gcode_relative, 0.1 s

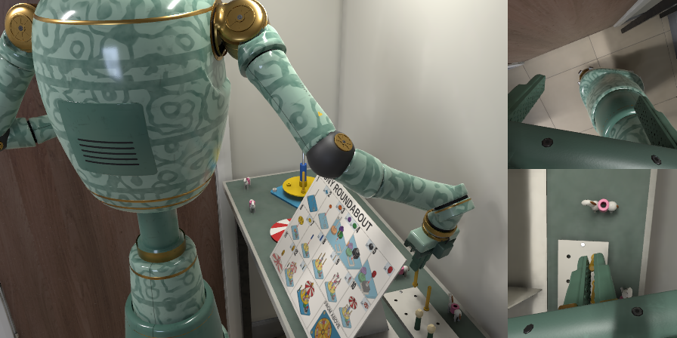R 9 -636 104, 22 21 -95, 67 -74 0, 6. L 236 198 177, 21 -2 -98, -12 -99 0, 110. Base. Camera -1016 -500 866, 86 21 -46, 22 -98 -4

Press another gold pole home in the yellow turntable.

T1 G91 G1 X15.2 Y13.5 Z9.9 A0.0 B-0.1 C0.7 S0.4
